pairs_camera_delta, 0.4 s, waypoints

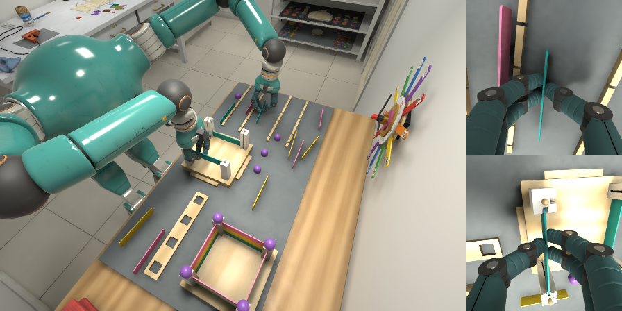R -98 -6 695, 10 49 86, 44 -80 41, 0, tips 0 -5 145, 12 8 146, -12 8 146. L 114 -184 925, -5 59 80, 95 29 -15, 0, tips 0 8 146, 12 -7 147, -12 -8 147. Camera 651, -3 -61 -79

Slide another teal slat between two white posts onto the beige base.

R: position x=+1 y=+27 z=+34 rotation rx=+0.1 ry=+0.0 rz=+0.0 grip=+1 thumb thumb_x=+0 thumb_y=+15 thumb_z=-7 index index_x=+0 index_y=-12 index_z=-5 middle middle_x=+0 middle_y=-11 middle_z=-5 | L: position x=+0 y=+0 z=+0 thumb thumb_x=+0 thumb_y=-16 thumb_z=-8 index index_x=+0 index_y=+13 index_z=-6 middle middle_x=+0 middle_y=+12 middle_z=-6
